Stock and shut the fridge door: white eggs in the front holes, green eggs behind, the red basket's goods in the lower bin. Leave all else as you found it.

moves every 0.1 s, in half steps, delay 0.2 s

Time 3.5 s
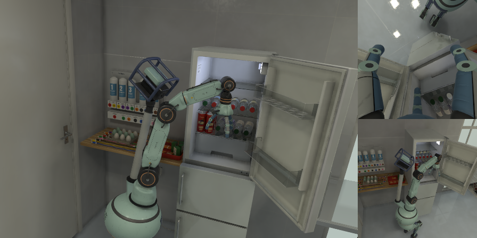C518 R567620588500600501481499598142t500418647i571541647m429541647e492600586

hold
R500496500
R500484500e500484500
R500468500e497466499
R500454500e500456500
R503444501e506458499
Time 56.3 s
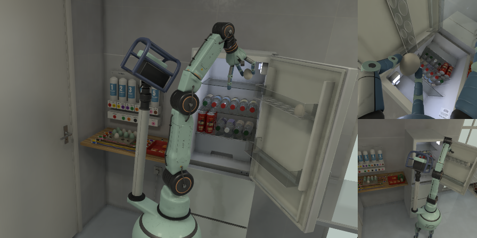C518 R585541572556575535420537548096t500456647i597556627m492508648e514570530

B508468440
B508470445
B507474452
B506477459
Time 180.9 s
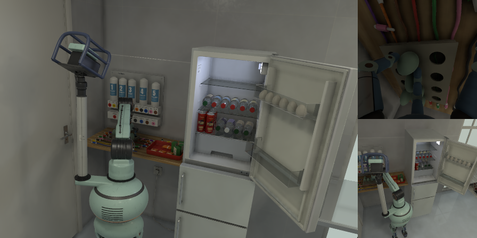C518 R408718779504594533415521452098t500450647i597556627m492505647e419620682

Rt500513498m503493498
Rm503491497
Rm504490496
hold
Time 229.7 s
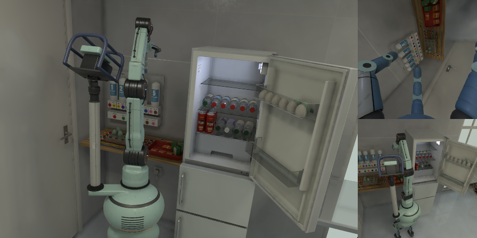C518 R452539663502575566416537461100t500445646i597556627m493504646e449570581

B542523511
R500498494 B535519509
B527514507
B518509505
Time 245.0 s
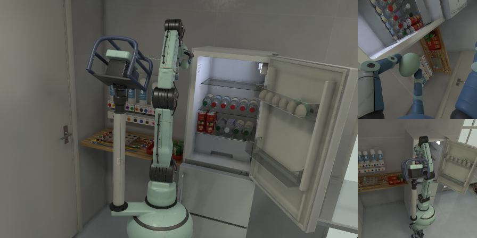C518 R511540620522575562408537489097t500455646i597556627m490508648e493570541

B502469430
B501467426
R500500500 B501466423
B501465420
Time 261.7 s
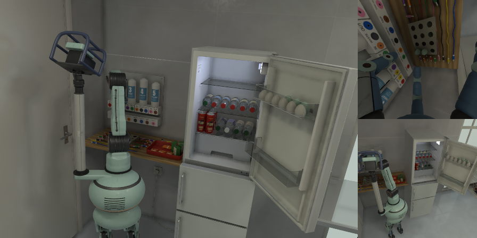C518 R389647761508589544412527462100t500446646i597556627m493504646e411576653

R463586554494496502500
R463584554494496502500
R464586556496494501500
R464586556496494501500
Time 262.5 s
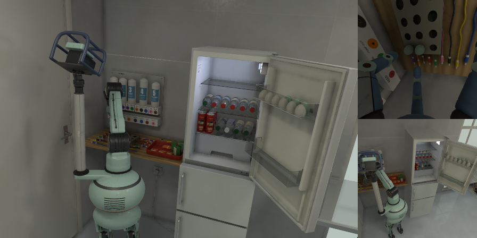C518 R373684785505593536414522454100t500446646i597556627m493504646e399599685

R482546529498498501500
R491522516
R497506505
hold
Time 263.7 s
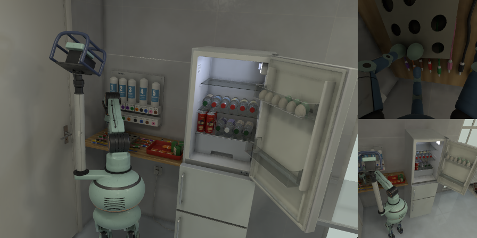C518 R366707794504594533415520452100t500446646i597556627m493504646e393617698

R503534501
R505522503
hold
Rm500500501
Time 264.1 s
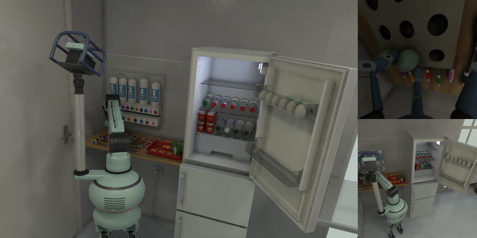C518 R366717794504594533415520452100t500446646i597556627m493504646e392621700

hold
hold
Rt500507500m501499500
Rm501498499
hold
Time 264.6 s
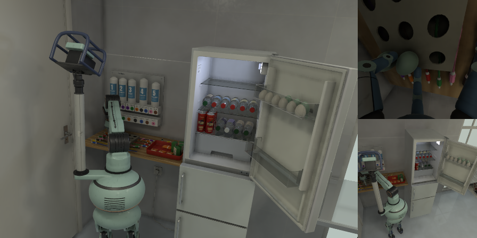C518 R367718794504594533415520452100t500446646i597556627m493505647e393622700

R500502500t500509500m502497498
Rt500512499m502496497
Rt500512499m502495497
Rt500513499m501494498
Rm502491497
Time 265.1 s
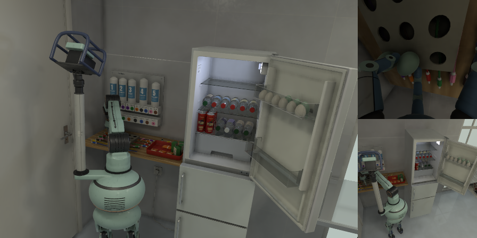C518 R367718794504594533415520452097t500452647i597556627m493506647e393622700

Rt500512498
hold
hold
R500488500
R500472500
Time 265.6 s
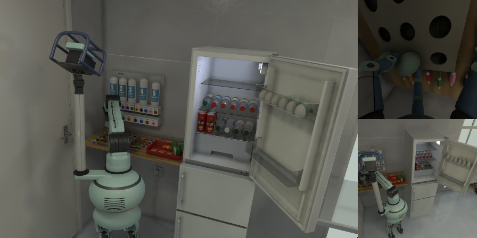C518 R367718794504594533415520452096t500453647i597556627m493506647e393622700

R500454500
R500440500
R500422500
R504408501
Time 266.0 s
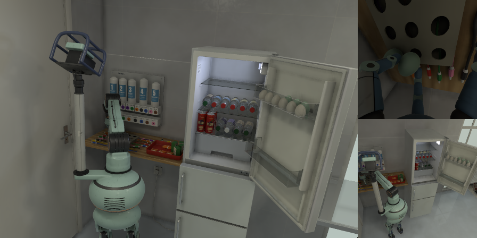C518 R367711794504594533415520452096t500454646i597556627m492507647e393619699

R513400500502502499500
R525398500503504501500
R539402502503504501500
R549406502503504501500
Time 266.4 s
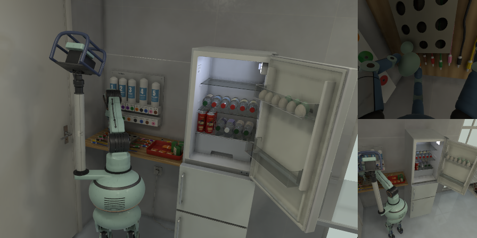C518 R369691794504594534414521453096t500454646i597556627m492507647e395612695

R555406500504506501500
R557408500504506501500
R556410496505506503500
R557408494505506503500
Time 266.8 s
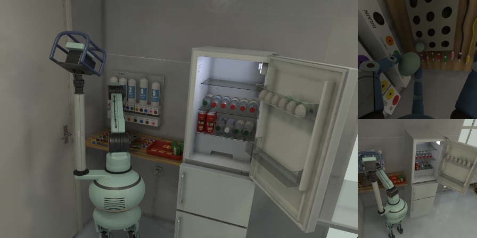C518 R379671794504593537412521457096t500454646i597556627m492507647e401603690

R558408489504506501500
R556410485503504501500
R555412482503504501500
R556410479504504501500
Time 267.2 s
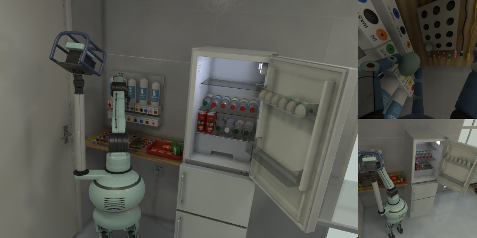C518 R392651793504592540410521461096t500454646i597556627m492507647e407595684

R555410475504506501500
R553412469504504501500
R552412466506504500500
R550414462506504500500
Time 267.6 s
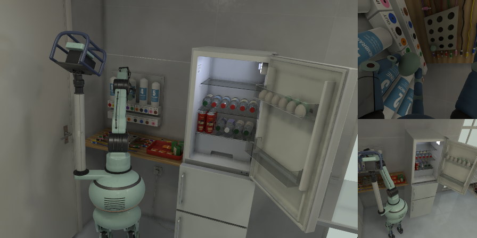C518 R405629787504590543409521465096t500454646i597556627m492507647e414588675

R549414458504504501500
R549414456504504501500
R545416451504502501500
R543416447506502500500
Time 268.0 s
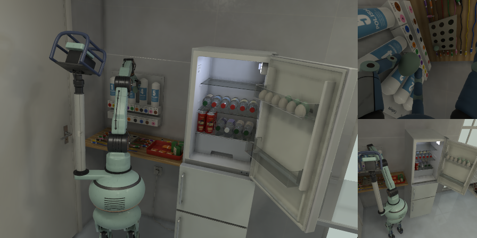C518 R415613780505589546408522468096t500454646i597556627m492507647e417583669

R542418444506502500500
R539420440506502500500
R536422437506502498500
R532422432506502498500
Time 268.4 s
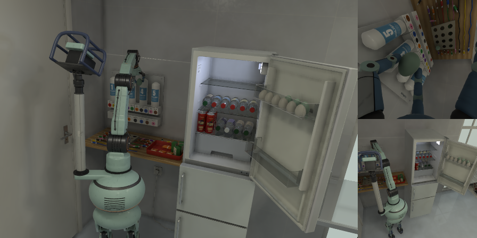C518 R425593767505586551407523471096t500454646i597556627m492507647e421577657

R529426429504502499500
R528428427504502499500
R525428424506500498500
R522430421508500497500
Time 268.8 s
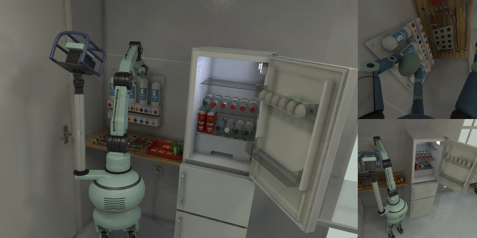C518 R431578753506584554407525472096t500454646i597556627m492507647e421574649

R517434418505500496500
R514436415505500496500
R511438412505500496500
R505440410507500496500
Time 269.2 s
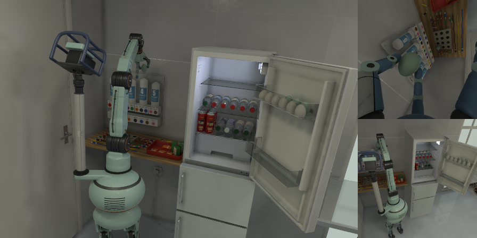C518 R436563736508581558408528474096t500454646i597556627m492507647e421571638

R501444409506500494500
R498448406504500494500
R495452409504500494500
R493456418504500494500
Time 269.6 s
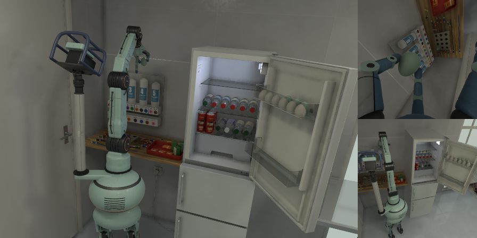C518 R437550717511578562409533475096t500454646i597556627m492507647e419570627

R494464432503500497500
R496476451503500497500
R499488473
hold
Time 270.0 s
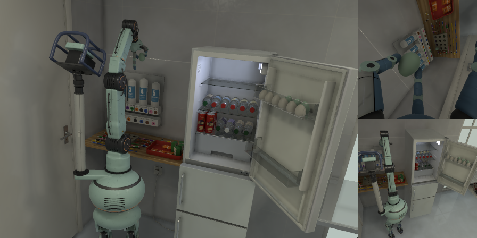C518 R436541700513575565410536476096t500454646i597556627m492507647e416570619

hold
hold
hold
hold
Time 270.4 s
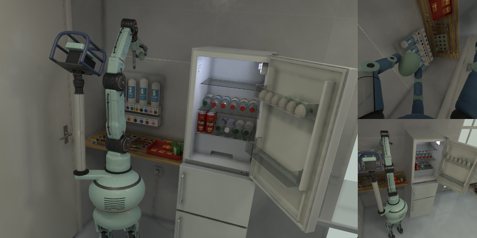C518 R436541698514575565410537476096t500454646i597556627m492507647e415570617

B499499499
B495496495
B490491490
B484487485
R504498494 B479482480
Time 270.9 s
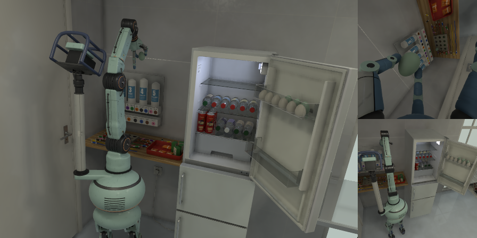C518 R437541698514575565410537477096t500454646i597556627m492507647e416570616

B474478475
B470475470
B466472466
B463470463
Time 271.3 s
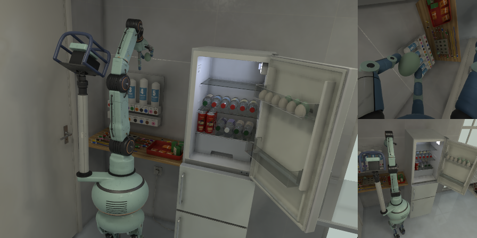C518 R451541687519575564409537483096t500454646i597556627m492507647e427570606

B461468461
B458466459
B457465458
B456464457
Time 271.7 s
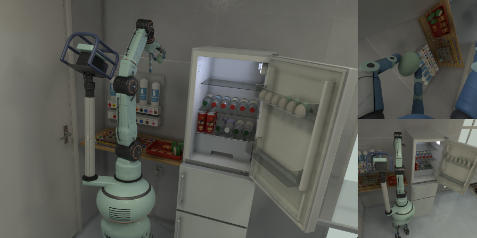C518 R473541668526575561407537494096t500454646i597556627m492507647e440570590

B455464456
B456464457
B458465458
B460467461
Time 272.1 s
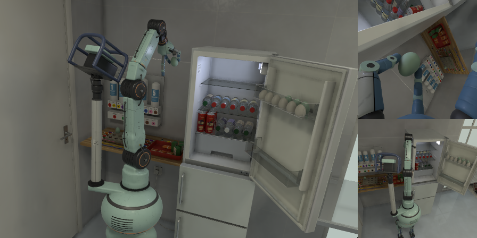C518 R494541646532575558407537504096t500454646i597556627m492507647e450570575

B462469463
B465472466
B469475469
R499500501 B473478473
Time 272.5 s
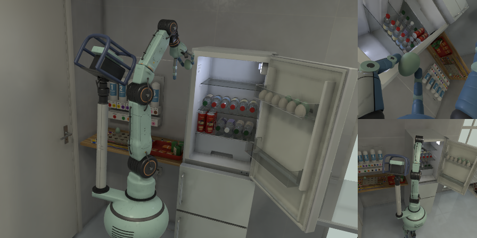C518 R512541620539575554408537515096t500454646i597556627m492507647e460570555

B478481478
B483485483
B488490488
B494494494
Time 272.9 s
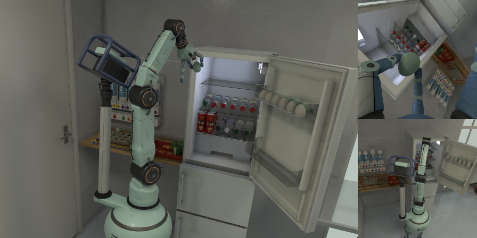C518 R523540600544575550410537524096t500454646i597556627m492507647e466570539

B500497496
B506495490
B513490478
B520482465
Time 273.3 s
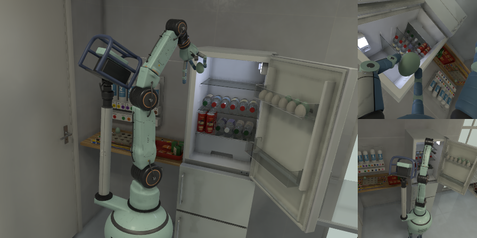C518 R525540596545574549411537526096t500454646i597556627m492507647e468570538

B526476454
B531471444
B535467437
B538464432
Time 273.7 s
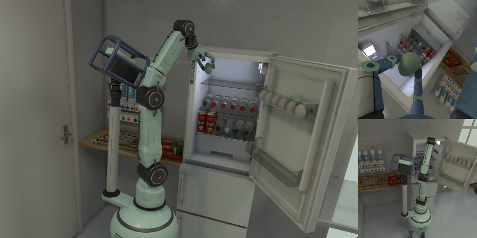C518 R539540595550574545414537534096t500454646i597556627m492507647e476570542

B540462428
B540462427
B539462428
B537464432
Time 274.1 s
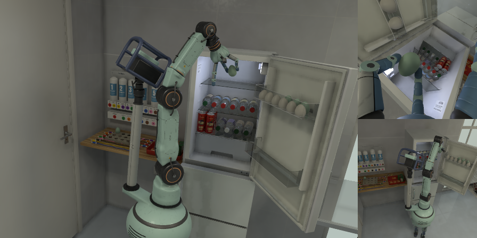C518 R575541588558575532423537553096t500454646i597556627m492507647e503570550

B535468438
B531472446
B525477455
B520482464
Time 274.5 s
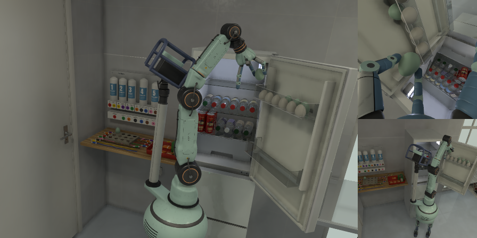C518 R600541575563575521434537565096t500454646i597556627m492507647e520570552

B513489476
B506495489
hold
hold
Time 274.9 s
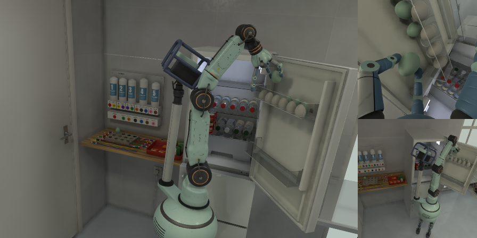C518 R615541566565575514442537572096t500454646i597556627m492507647e532570551

hold
hold
hold
hold
